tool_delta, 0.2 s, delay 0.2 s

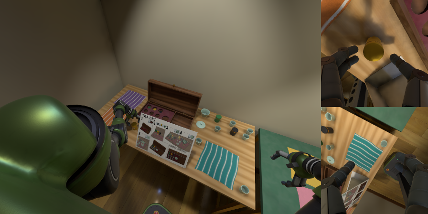R 536 607 189, 8 98 16, 7 15 -99, 84, tips 0 -51 146, 12 50 147, -12 50 147. L -231 894 661, 0 100 0, 95 0 31, 65, tips 0 41 145, 12 -41 147, -12 -41 146. Base. Head 35 46. Camera 981, 0 73 69, 100 0 0

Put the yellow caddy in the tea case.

R500500500500500500501i500500500m500500500 L500499536500500500503t500502500i500498500m500498500
